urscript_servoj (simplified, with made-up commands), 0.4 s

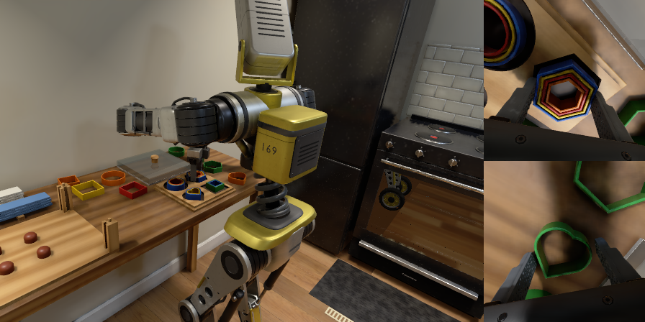R joints 70 33 -85 75 -105 80 -2, 519 -193 23, 1 0 -100, -70 72 0, 76. L joints 77 2 -100 88 76 -80 122, 368 -67 33, 1 0 -100, 55 -84 0, 67. Torso joints 417. Base. Camera -483 687 588, 59 -71 -39, -74 -67 10
right: servoj([1.2267, 0.5823, -1.4785, 1.3122, -1.8277, 1.3987, -0.0339])
right: rq_move(80)
left: servoj([1.3381, 0.0401, -1.7409, 1.5414, 1.3340, -1.3888, 2.1230])
left: rq_move(99)
set_torso([0.417])
set_base([0.000, 0.000, 0.0000])

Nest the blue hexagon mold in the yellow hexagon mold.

right: rq_move(121)
left: rq_move(64)
set_base([0.000, 0.000, -0.0001])
